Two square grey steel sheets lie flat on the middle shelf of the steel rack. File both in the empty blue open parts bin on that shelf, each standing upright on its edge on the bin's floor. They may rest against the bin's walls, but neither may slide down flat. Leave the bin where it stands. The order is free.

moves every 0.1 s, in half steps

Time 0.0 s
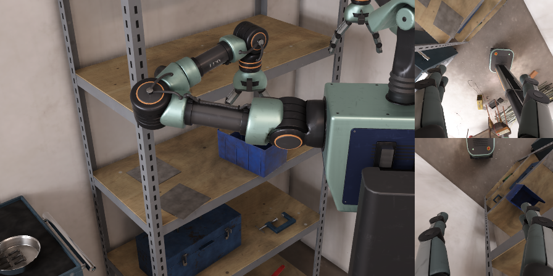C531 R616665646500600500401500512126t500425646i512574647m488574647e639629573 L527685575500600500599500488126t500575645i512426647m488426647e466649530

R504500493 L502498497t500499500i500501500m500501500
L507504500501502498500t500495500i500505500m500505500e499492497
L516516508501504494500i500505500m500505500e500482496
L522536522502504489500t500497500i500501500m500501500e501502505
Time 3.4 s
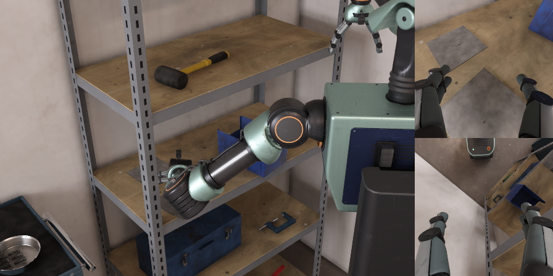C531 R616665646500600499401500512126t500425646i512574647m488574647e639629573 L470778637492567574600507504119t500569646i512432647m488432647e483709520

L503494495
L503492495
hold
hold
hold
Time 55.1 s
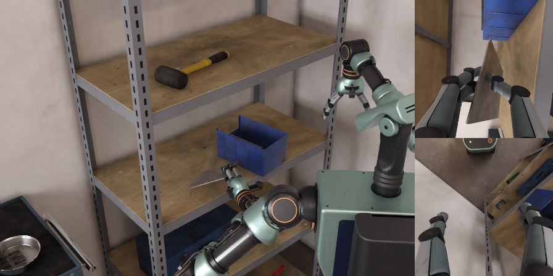C531 R616726646500600499401500512126t500425646i512574647m488574647e639690573 L512766624468500595502600500000t500510645i512493647m488497644e486771503

L500550496500500504500
L502548497
L503544495
L502540497
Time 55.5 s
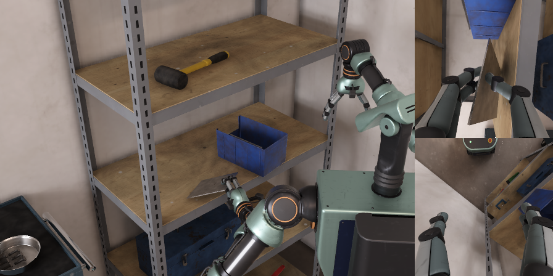C531 R616726646500600499401500512126t500425646i512574647m488574647e639690573 L512777624468500595500600500000t500510645i512493647m488497644e496778497

L502534497
L501530498
L501530498
L501526498
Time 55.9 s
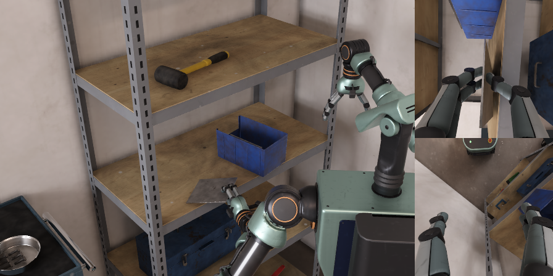C531 R616726646500600499401500512126t500425646i512574647m488574647e639690573 L512785624468500595500600500000t500510645i512494646m488498643e502782494

L502524497
L502524497
L502522497
L502516497
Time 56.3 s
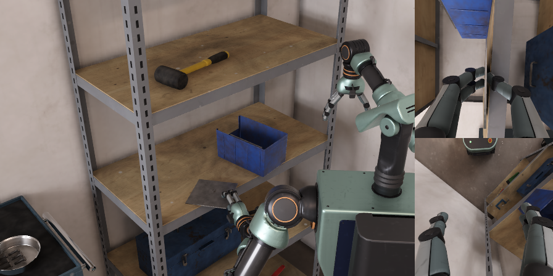C531 R616726646500600499401500512126t500425646i512574647m488574647e639690573 L512790624468500595500600500000t500511645i512496645m488497644e506784493

L501508498i500520488
hold
hold
hold
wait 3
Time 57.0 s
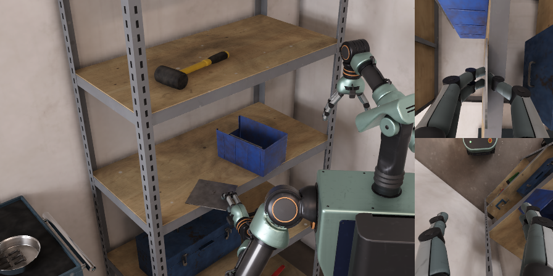C531 R616726646500600499401500512126t500425646i512574647m488574647e639690573 L512792624468500595500600500000t500511645i512497645m488497644e507785493

L501496498
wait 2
Lt500478489i500517491m500514493
Lt500491496i500507496m500506497
Lt500501500i500499500m500499500
Lt500502500i500498500m500498500
Lt500502499i500497500m500497500
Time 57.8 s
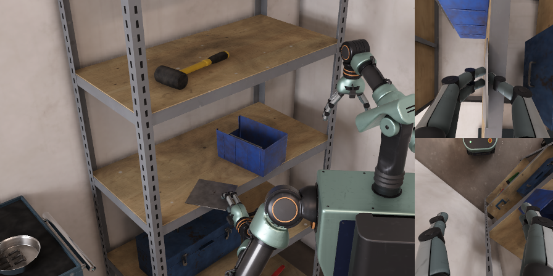C531 R616725646500600500401500512126t500425646i512574647m488574647e639690573 L512792624468500595500600500001t500514646i512495645m488495644e507784493

Lt500503499i500496500m500496500
Lt500509500i500486501m500488502
Lt500510500i500486501m500487502
Lt500505500i500489501m500489502
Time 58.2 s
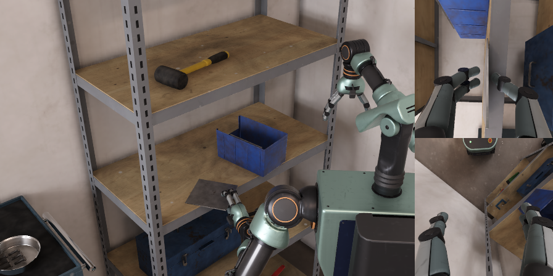C531 R616726646500600500401500512126t500425646i512574647m488574647e639690573 L512792624468500595500600500022t500523645i512483646m488484646e507784493

Li500494501m500493501
hold
hold
L502498497
L508498484
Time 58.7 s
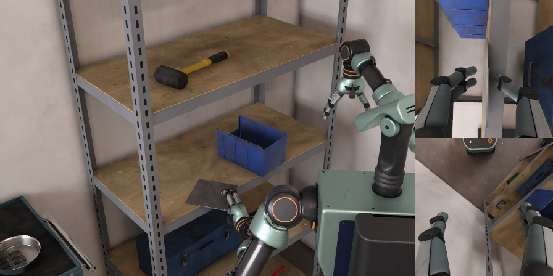C531 R616726646500600499401500512126t500425646i512574647m488574647e639690573 L512792624468500595500600500026t500523645i512479647m488480646e507784493

L512498468
L521494450500498496500
L529490440503496490500
L533478457509492477500
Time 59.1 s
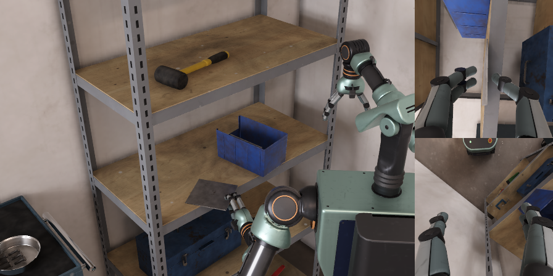C531 R616725646500600499401500512126t500425646i512574647m488574647e639690573 L516791615466501594503600500026t500523645i512479647m488480646e512783484

L532468482512486465500
L527460509514484457500
L519460523515482455500
L509460536517480456500
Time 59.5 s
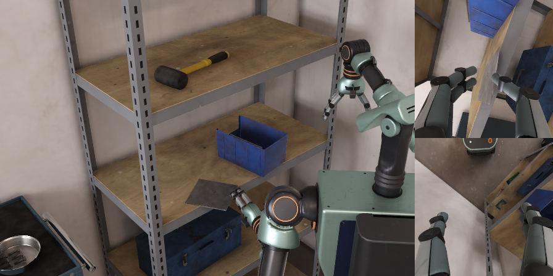C531 R616726646500600500401500512126t500425646i512574647m488574647e639690573 L520785614458502591526596510026t500523645i512479647m488480646e531790484

L502460543516478458500
L499460548514476457500
L498460550512476456500
L500458551512478456500
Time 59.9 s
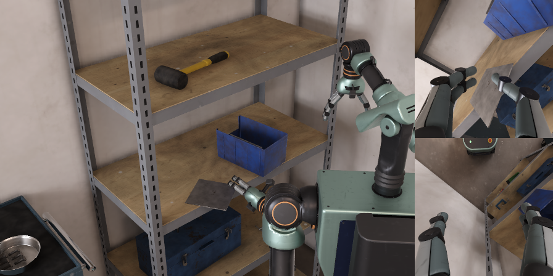C531 R616725646500600500401500512126t500425646i512574647m488574647e639690573 L520777625444509582554579528026t500523645i512479647m488480646e545796501

L502456550510478457500
L502454550510478457500
L505452550508478456500
L507450551509478454500
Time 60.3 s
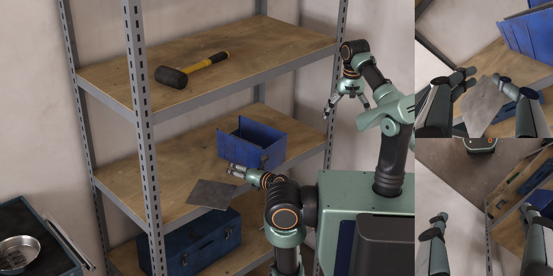C531 R616725646500600500401500512126t500425646i512574647m488574647e639690573 L520768636436523574570557543026t500523645i512479647m488480646e553797525

L508450552508478456500
L511452551506480455500
L514452550505480456500
L517452550504478455500
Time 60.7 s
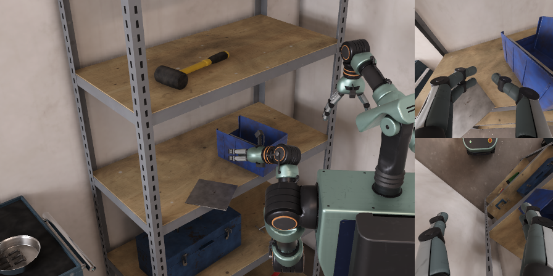C531 R616725646500600500401500512126t500425646i512574647m488574647e639690573 L522759647436541565577530556026t500523645i512479647m488480646e555789550

L521456550504478455500
L524460554502478454500
L528466554501478456500
L528472550500480458500
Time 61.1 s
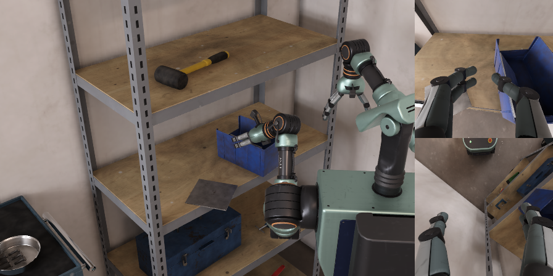C531 R616725646500600500401500512126t500425646i512574647m488574647e639690573 L527752658442559556572505569026t500523645i512479647m488480646e555775571

L529478545500480461500
L520494536500484469500
L515510525500490481500
L508520514499496490500
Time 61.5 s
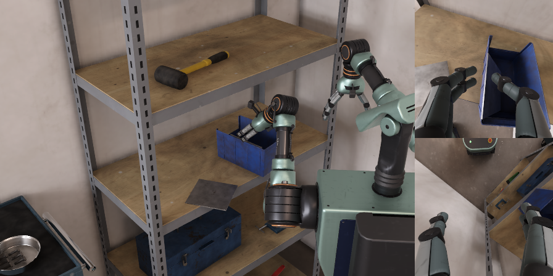C531 R616725646500600500401500512126t500425646i512574647m488574647e639689573 L532751666450572549563491577026t500523645i512479647m488480646e554764581

L504520505
L500518500
L501516498
L503508499
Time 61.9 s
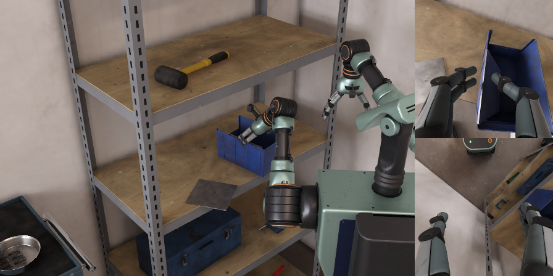C531 R616725646500600500401500512126t500425646i512574647m488574647e639689573 L532755668452573549562490578026t500523645i512479647m488480646e553765580

L504502498
hold
hold
L503498502
